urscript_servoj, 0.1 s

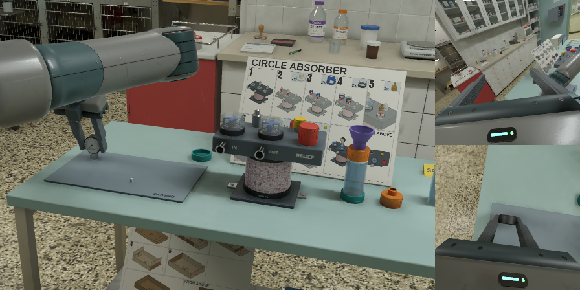R joints 90 18 -103 99 -115 72 78, 670 -8 45, 37 5 -93, 16 -99 1, 49. L joints 57 35 -10 138 -125 89 19, 601 184 442, 83 -52 -20, -55 -82 -17, 128. Torso joints 676. Base. Camera -390 -825 575, 85 37 -37, 41 -91 3
servoj([1.5711, 0.3151, -1.8000, 1.7294, -2.0019, 1.2496, 1.3610]) # right
rq_move(158) # right
servoj([0.9863, 0.6178, -0.1713, 2.4135, -2.1741, 1.5448, 0.3392]) # left
rq_move(0) # left
set_torso([0.676])
set_base([0.000, 0.000, 0.0000])

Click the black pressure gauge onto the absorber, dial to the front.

servoj([1.5954, 0.3205, -1.7847, 1.7403, -1.9748, 1.2668, 1.3535]) # right
rq_move(180) # right
set_base([0.000, 0.000, 0.0001])
